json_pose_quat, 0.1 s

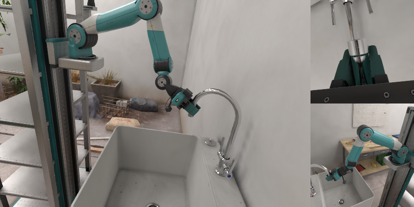R 795 -253 1097, 81 -31 -50, 36 93 1, 23. Camera 643 -974 1411, -3 92 -39, 99 8 10
{"arm": {"position": [0.795, -0.253, 1.097], "rotation": [0.494, 0.159, 0.850, -0.088], "gripper": 0.023}}

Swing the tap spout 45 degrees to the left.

{"arm": {"position": [0.815, -0.228, 1.096], "rotation": [0.490, 0.162, 0.851, -0.094], "gripper": 0.017}}
